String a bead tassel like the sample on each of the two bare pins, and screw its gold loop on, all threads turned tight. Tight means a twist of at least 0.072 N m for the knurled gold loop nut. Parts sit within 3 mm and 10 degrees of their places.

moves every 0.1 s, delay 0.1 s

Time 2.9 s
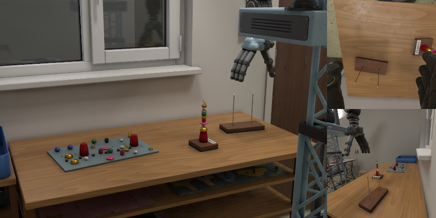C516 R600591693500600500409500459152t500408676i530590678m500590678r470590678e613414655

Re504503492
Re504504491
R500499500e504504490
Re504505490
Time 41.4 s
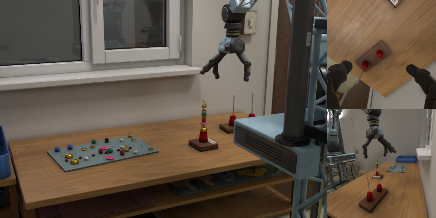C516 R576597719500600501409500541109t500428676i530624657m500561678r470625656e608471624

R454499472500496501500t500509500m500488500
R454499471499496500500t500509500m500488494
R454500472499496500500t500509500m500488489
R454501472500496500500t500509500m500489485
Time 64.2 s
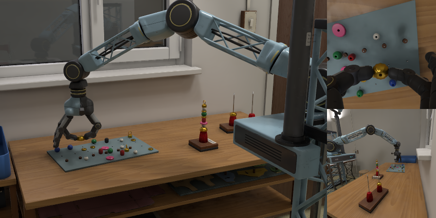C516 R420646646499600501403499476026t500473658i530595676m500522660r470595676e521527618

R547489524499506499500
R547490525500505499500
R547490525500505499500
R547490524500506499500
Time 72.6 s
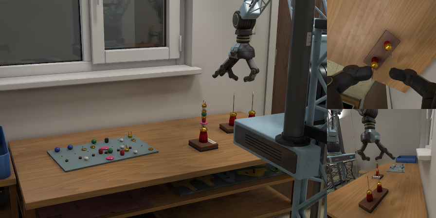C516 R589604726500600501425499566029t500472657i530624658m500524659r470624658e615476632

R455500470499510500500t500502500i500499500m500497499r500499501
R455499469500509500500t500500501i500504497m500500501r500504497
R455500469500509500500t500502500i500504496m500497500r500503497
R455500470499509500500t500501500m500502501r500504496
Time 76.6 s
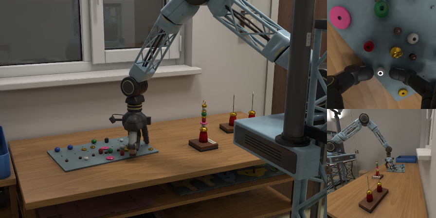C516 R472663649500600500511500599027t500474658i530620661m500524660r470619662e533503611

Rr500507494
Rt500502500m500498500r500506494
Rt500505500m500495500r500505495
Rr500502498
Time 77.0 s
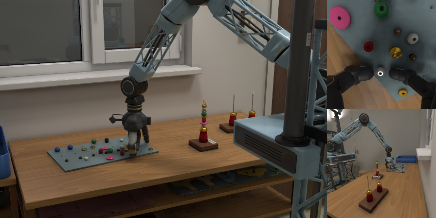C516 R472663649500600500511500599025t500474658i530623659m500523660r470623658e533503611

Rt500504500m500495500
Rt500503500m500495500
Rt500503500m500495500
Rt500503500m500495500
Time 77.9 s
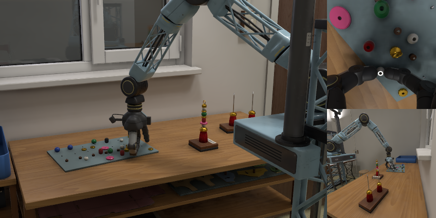C516 R472663649500600500511500599011t500480658i530623659m500514660r470625657e533503611

Ri500490508r500492506
Rt500505498m500493497r500492506
Rt500503499i500492506m500496499r500492506
Ri500497502r500492505
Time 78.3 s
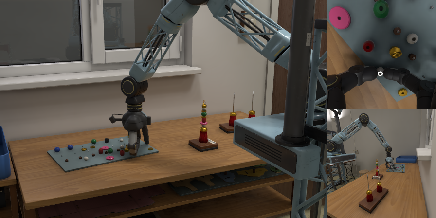C516 R472663650500600501511499599009t500481657i530616664m500513659r470616664e533503611

Rr500493505
hold
R500496499t500503499i500497502m500495498r500494504
R501489499r500496503
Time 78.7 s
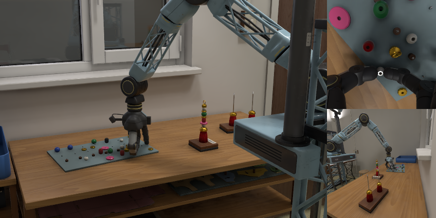C516 R472663650500600501511499599009t500481657i530614666m500513660r470613666e533503611

R501479500499499500500
R503471503499497500500i500498501m500495497r500499501
R511466508499494500500r500500499
R520466515500491500500i500498501r500501499
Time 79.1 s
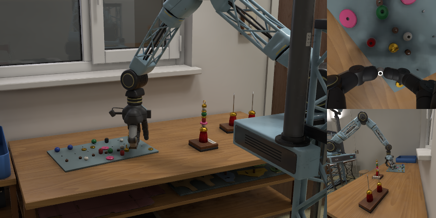C516 R473655650500600500509500600009t500481658i530611668m500513660r470609669e537498610

R529467522500489500500i500497501r500500499
R534469526499488500500
R536472528499487500500
R538474529500487499500
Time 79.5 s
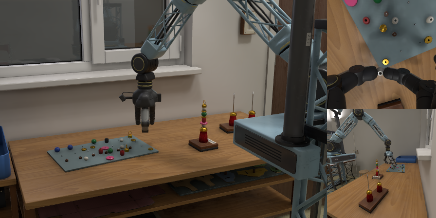C516 R484640658499600500493500600009t500481658i530607669m500513660r470608669e550488612

R537474528500488499500
R538474528500488500500
R539474529500488500500
R538474529500488500500
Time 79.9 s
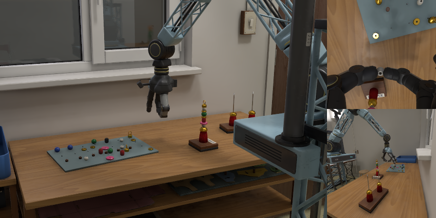C516 R501629670499600500474499597009t500481658i530607669m500513660r470608669e565480616

R538475529500488499500
R539476529500487499500
R539478530500487500500
R540480530499488500500
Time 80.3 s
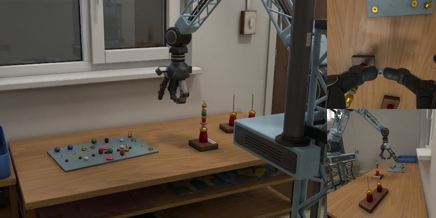C516 R518617683500600501456499590009t500481658i530607669m500513660r470608669e579474618

R541483531499488499500
R542485531500488499500
R542488532501488500500
R542490531500488500500
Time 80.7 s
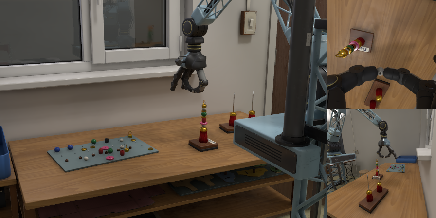C516 R536610696500600500439500580009t500481658i530607669m500513660r470608669e591472621

R543494532500488500500
R543496533500488500500e525504515
R543498532500488500500
R543500533501488500500
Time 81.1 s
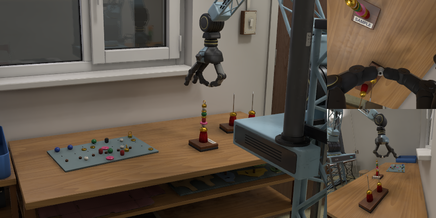C516 R555606710499600500425500567009t500481658i530607669m500513660r470608669e602473626

R543501532501487499500
R543501531500488499500
R539503529500489500500
R533506525501491500500
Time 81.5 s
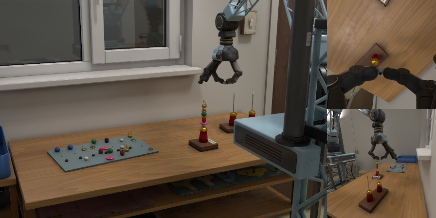C516 R574607724500600500414500551009t500481658i530607669m500513660r470608669e611477633

R522509516501493500500
R512510509501495500500
R504507504
R501502501
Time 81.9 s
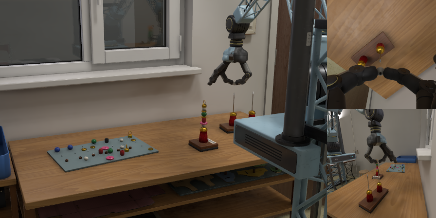C516 R585610732499600500409499541009t500481658i530607669m500513660r470608669e617481639

hold
hold
R500506500
R499512500
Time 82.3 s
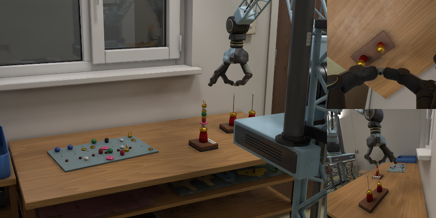C516 R585611732500600500409499541009t500481658i530607669m500513660r470608669e617481639

R499516500
R499515499
R500511499
R500507500500500500500
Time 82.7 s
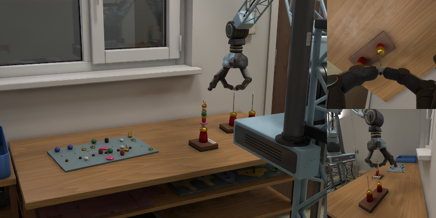C516 R585617732500600500409500541009t500481658i530607669m500513660r470608669e616483641

R500506501
R500505502
R500504501
R500504499
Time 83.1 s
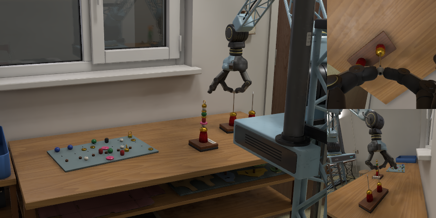C516 R585620732500600500409500541009t500481658i530607669m500513660r470608669e616485643

R500503499
hold
hold
R500507500
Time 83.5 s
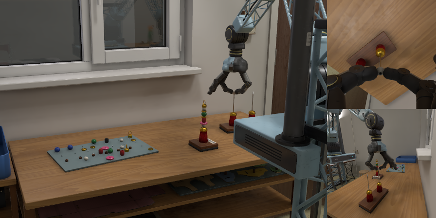C516 R585621732500600500409500541009t500481658i530607669m500513660r470608669e616485643

R500516500
R500526500
R500532500
R500534500
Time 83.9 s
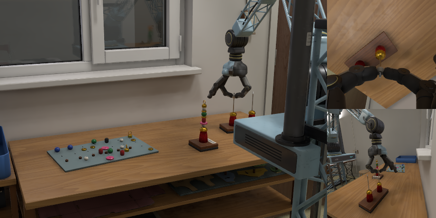C516 R584627732500600500409500541009t500481658i530607669m500513660r470608669e615488646

R500532501t500502499m500496498r500499501
R501524500t500501500m500499500r500500501
R501516500t500499500m500501500r500500499
R501508500r500500499
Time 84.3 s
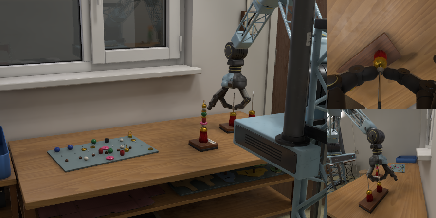C516 R584641732500600500409500541009t500481658i530607669m500513660r470609669e614494652

Rt500499500m500501500r500500499
Rt500498500m500501500r500501500
Rt500496500m500503500
Rt500495500m500504500
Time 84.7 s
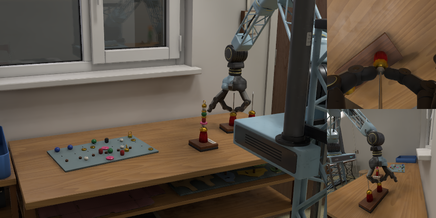C516 R585643732500600500409500540012t500479658i530607669m500515660r470609668e614495653

Rt500497500i500501499m500504500r500501500
R500498500t500500499i500509494m500503500r500508495
R500491500t500502500i500510493m500502500r500511492
R500481500i500510494r500511491
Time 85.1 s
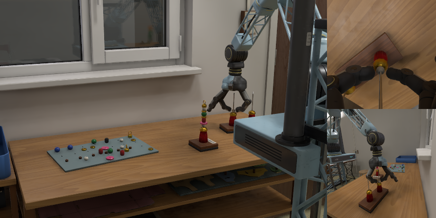C516 R585642732500600500409500540020t500476657i530612666m500519660r470613666e614495653

R500468500i500507495r500508493
R500459500t500499500i500506495m500502500r500505496
R500454500t500496500i500505496m500504500r500503498
R499456499m500504500r500502499
